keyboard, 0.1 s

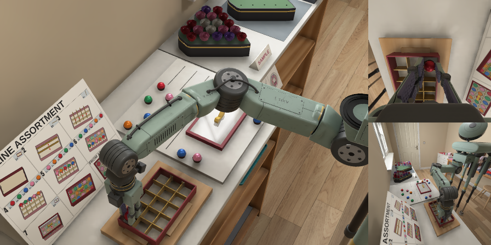R -151 1100 648, 0 100 0, -85 0 53, 26. Base. Camera 1183, 0 75 66, 100 0 0

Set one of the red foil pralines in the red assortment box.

> f1 x4
